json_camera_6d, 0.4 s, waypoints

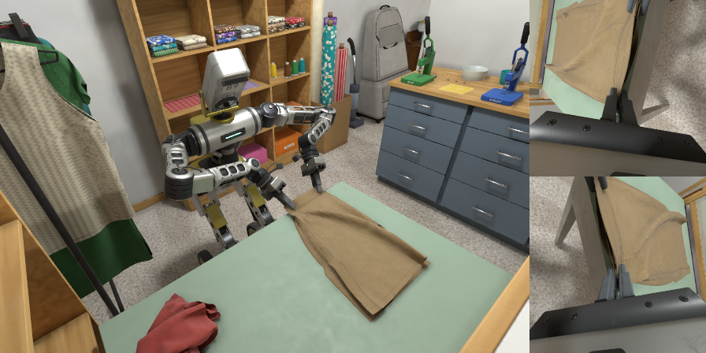R 98 111 1103, 72 69 9, 38 -29 -88, 7. L 213 54 1172, 18 96 -23, -38 29 88, 6. Base. Camera 1523, -7 -82 -57
{"right": {"position": [0.098, 0.111, 1.103], "rotation": [0.577, -0.669, 0.469, 0.381, -0.288, -0.879], "gripper": 0.007}, "left": {"position": [0.213, 0.054, 1.172], "rotation": [-0.907, 0.070, -0.415, -0.381, 0.286, 0.880], "gripper": 0.006}, "base": [0.000, 0.000, 0.000]}

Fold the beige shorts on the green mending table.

{"right": {"position": [0.097, 0.109, 1.102], "rotation": [0.579, -0.671, 0.464, 0.387, -0.275, -0.880], "gripper": 0.006}, "left": {"position": [0.212, 0.050, 1.171], "rotation": [-0.905, 0.067, -0.420, -0.389, 0.274, 0.880], "gripper": 0.004}, "base": [0.000, 0.000, 0.000]}
